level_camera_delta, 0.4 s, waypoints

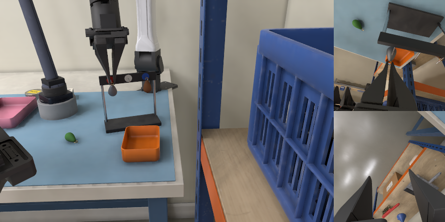R -223 197 220, 0 100 8, 71 -6 71, 75. L -125 180 580, 9 92 -38, 96 2 27, 7. Camera 314, -1 41 91, 100 2 0

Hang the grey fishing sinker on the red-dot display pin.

R500500500 L498504511505500502495
